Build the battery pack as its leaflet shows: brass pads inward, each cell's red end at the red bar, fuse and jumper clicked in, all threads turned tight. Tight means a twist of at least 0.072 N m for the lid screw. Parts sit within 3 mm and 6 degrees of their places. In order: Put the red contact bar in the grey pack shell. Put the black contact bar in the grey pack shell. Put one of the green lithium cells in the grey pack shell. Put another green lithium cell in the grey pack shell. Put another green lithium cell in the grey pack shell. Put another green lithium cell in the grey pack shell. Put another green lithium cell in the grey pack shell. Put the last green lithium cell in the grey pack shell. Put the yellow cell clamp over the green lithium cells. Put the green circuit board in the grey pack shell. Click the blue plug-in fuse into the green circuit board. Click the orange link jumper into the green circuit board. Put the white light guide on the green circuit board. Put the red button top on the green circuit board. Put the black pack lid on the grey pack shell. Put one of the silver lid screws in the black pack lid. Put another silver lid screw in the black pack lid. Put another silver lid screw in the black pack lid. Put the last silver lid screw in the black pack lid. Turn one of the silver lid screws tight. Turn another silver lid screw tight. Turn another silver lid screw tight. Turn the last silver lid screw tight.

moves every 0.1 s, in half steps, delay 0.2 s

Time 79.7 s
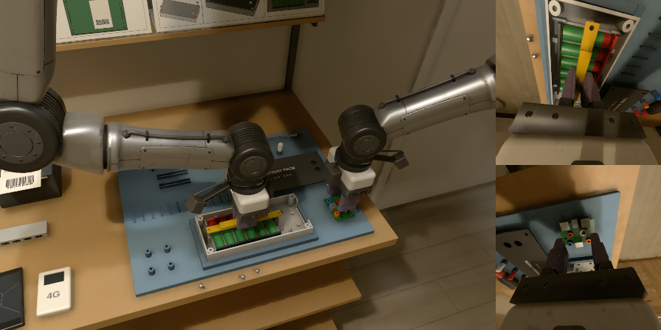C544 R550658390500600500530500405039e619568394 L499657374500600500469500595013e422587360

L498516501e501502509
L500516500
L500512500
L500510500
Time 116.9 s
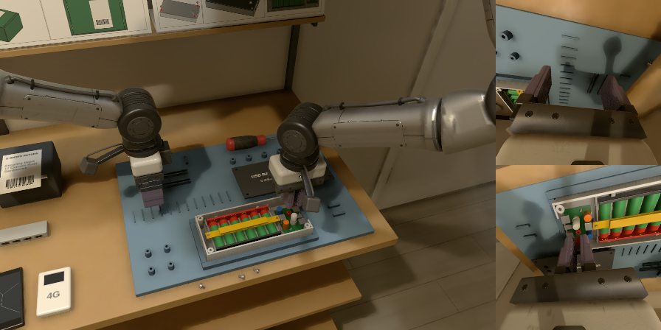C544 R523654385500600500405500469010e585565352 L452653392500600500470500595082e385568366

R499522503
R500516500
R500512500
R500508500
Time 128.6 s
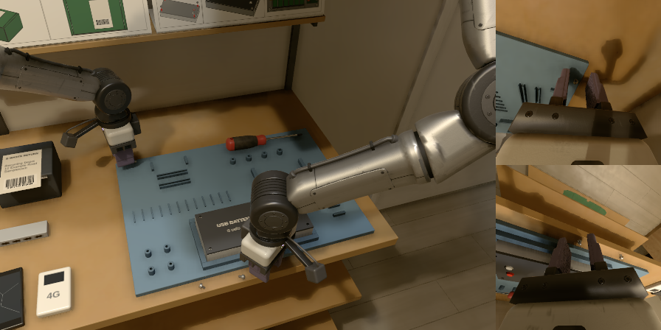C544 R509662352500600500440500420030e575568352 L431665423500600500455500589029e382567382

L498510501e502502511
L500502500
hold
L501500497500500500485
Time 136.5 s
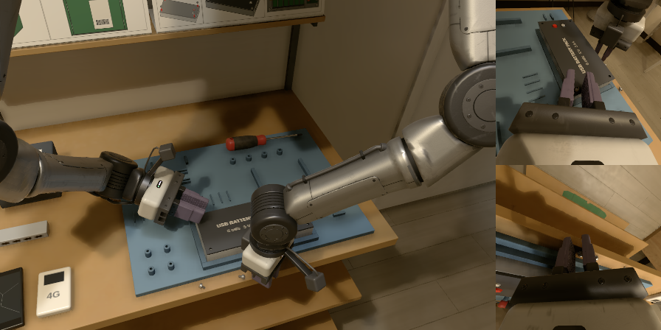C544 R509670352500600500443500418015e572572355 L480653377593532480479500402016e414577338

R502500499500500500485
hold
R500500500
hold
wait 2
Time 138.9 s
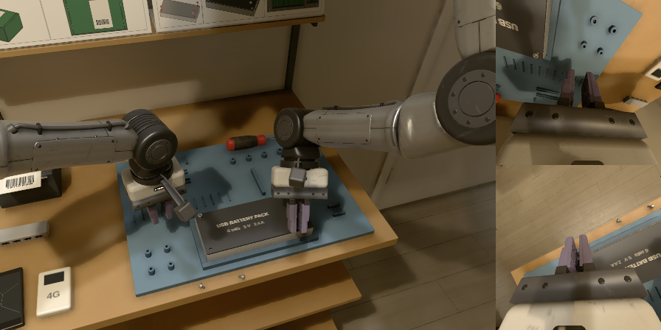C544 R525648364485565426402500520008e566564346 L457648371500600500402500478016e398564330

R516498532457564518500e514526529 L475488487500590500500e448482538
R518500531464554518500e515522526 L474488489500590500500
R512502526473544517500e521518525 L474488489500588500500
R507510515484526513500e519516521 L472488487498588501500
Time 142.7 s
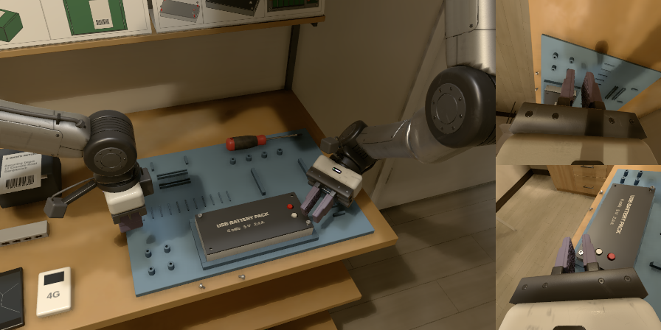C544 R531650374446550433422500563016e571568351 L452645360500600500449500586021e384558342

R534508530574476452500 L589528442500424500500e586532442
R533504533577476457500 L586526445500428500500
R534500538578472462500 L577528453500434500500
R534496538563452476500 L554538465499452498500
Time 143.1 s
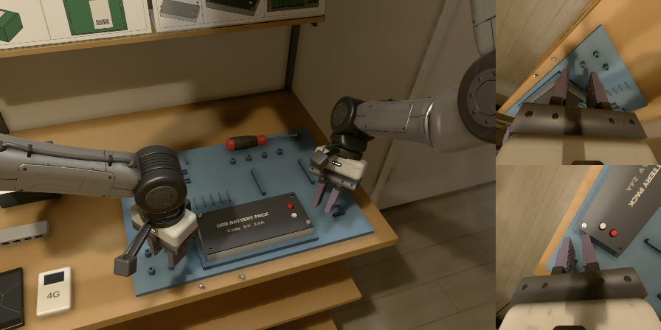C544 R539652381482592466412500548016e572556339 L471651348500600500411499545030e402565329

R530492535546432487500 L530548480500472500500
R531490533528418496500 L513544494500488500500
R529488526512412500500 L506530498
R528488525503410501500 L500514500
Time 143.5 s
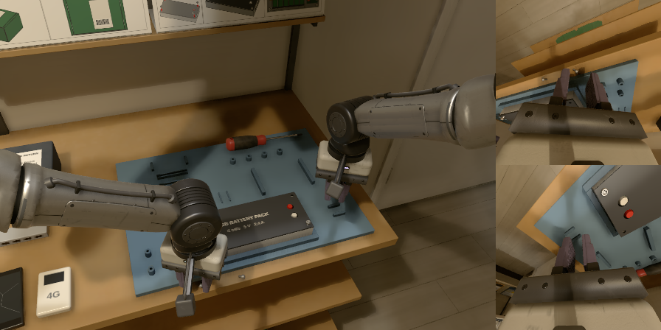C544 R547649389500600500400500493016e581550338 L479661342500600500402500521030e414568324

R526488526500410500500
R527488523499410498500
R527488523497410499500 L500500500
R527488523498410501500
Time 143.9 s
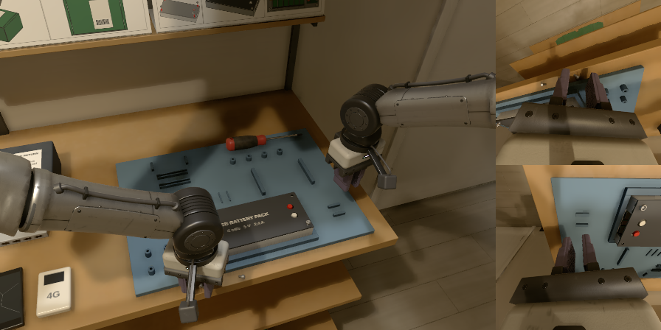C544 R553647394500600500428501431016e605554352 L479662342500600500402500521030e415569325

R528490525500410500500
R525490524500412500500
R524488523498416501500
R522490519498428501500
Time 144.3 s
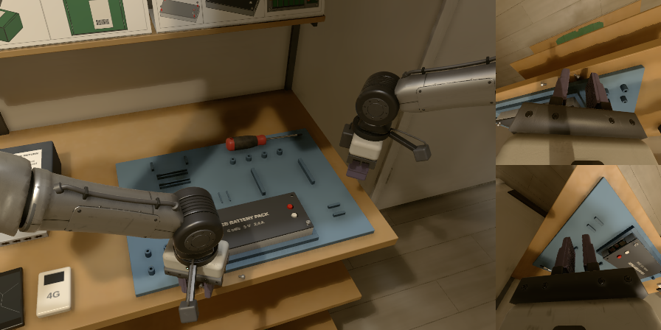C544 R559644399500600500488500401016e622555373 L479662342500600500402500521030e415569325

R517492515500442500500
R511494510500460500500
R507498507500476500500
R502500503500488500500
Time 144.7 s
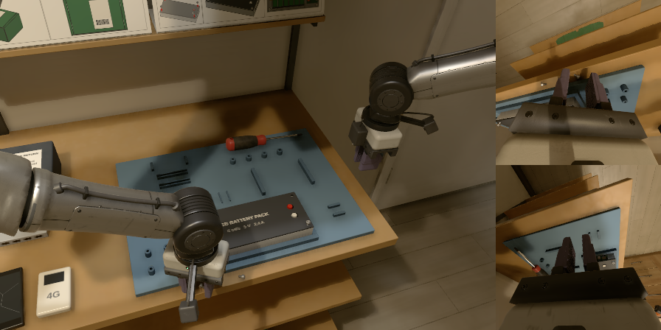C544 R562642402500600500525500403016e630554387 L479662342500600500402500521030e415569325

L500500500
hold
hold
L500500500500500500489
L500500500
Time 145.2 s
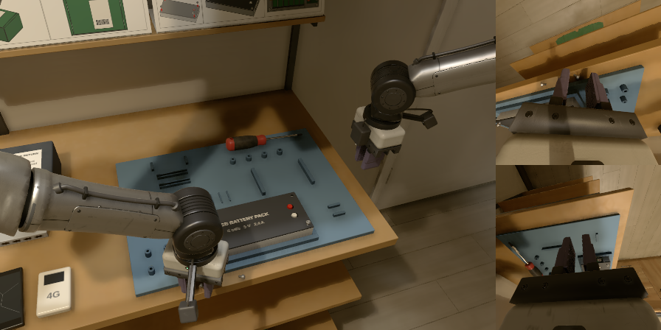C544 R563642403500600500530500405016e631554389 L479662342500600500402500522030e415569325

hold
hold
hold
hold
L500502500
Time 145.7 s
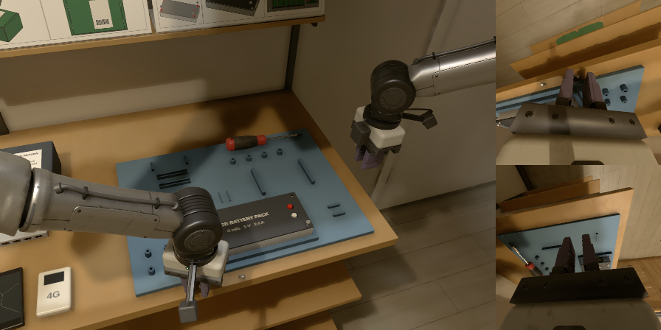C544 R563642403500600500530500405016e631554389 L479662342500600500402500522019e415569325

L502512499
L502522499
L500522500
L497518499
L500516500
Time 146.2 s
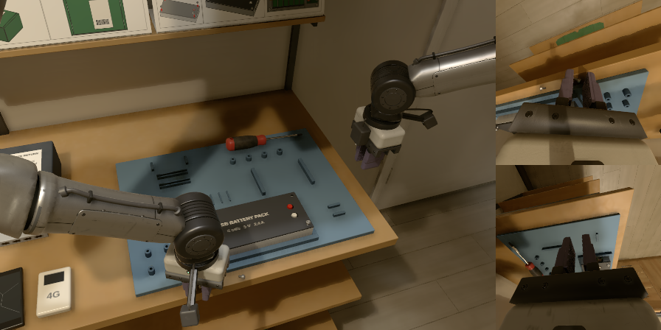C544 R563642403500600500530500405016e631554389 L480666342500600500402500521019e416570326

L501514502
L500512500
L497510499
L500506500
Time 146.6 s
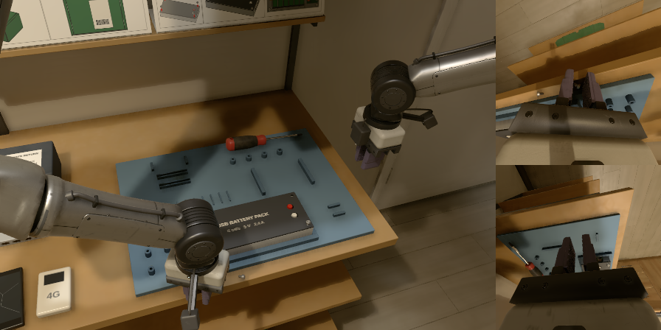C544 R563642403500600500530500405016e631554389 L479669342500600500402500521019e418572326

L500504500
hold
hold
hold
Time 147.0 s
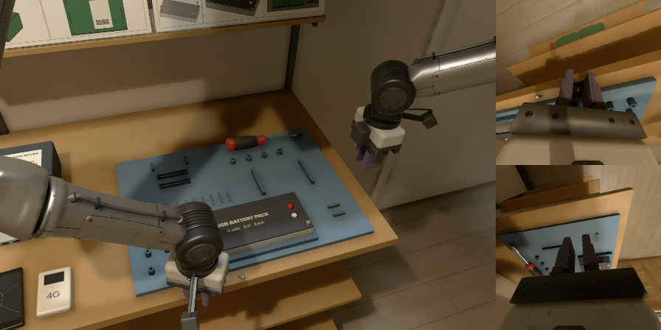C544 R563642403500600500530500405016e631554389 L479670342500600500402500521019e418572327

L500498500500500500481
hold
L500500500
hold
hold
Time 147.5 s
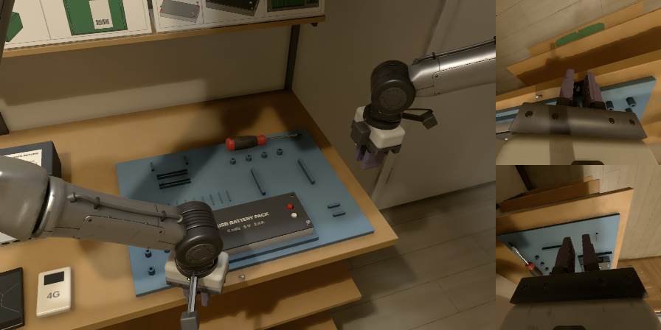C544 R563642403500600500530500405016e631554389 L479670342500600500402500521012e418572327

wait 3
L500482500e488496500
L498458501500502500500
L493434507500508500500
L486424519500518500500
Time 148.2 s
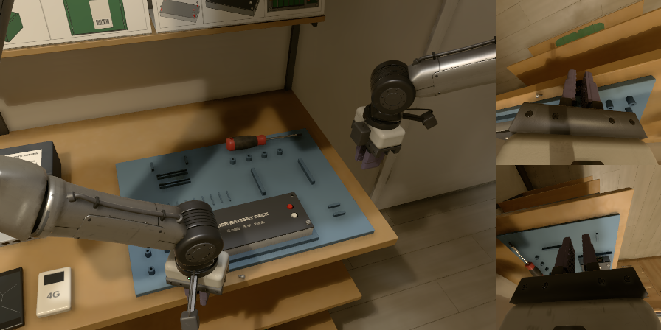C544 R563642403500600500530500405016e631554389 L479666343500600500402500522012e416570326

L468446547500536500500
L450476570500554500500
L443494582500564500500e435510573
L442500580500566500500e438508578
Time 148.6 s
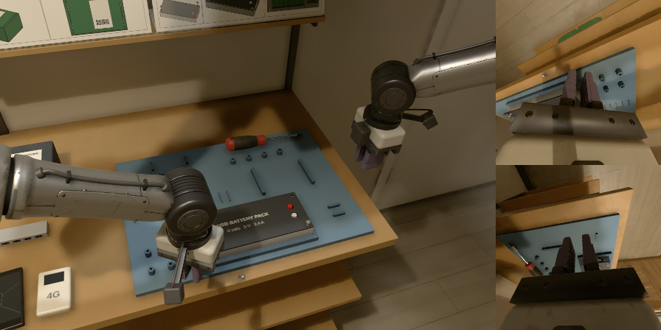C544 R563642403500600500530500405016e631554389 L473654352500600500412500547012e404568331

L444500579500564500500e444502575
L447504573500558500500e452498569
L461528554500542500500
L478550529500524500500
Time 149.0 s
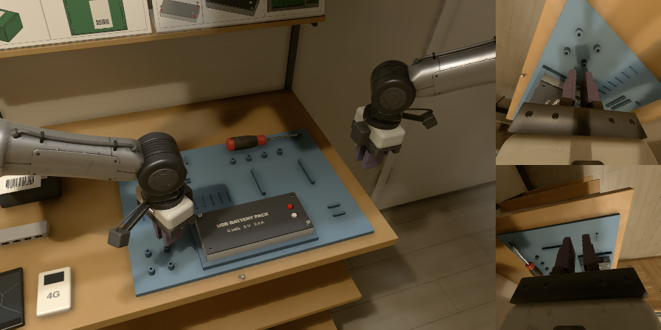C544 R563642403500600500530500405016e631554389 L462654367500600500439500579012e392569347

L495552510500512500500
L499542503
L498530501
L500518500
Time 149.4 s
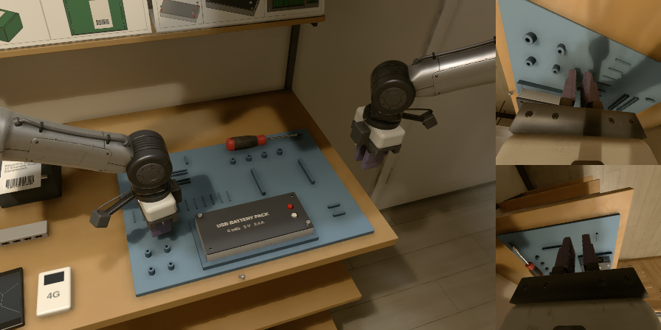C544 R563642403500600500530500405016e631554389 L458663373500600499454500589012e394572352

L500508500
hold
hold
L500500500500500500510
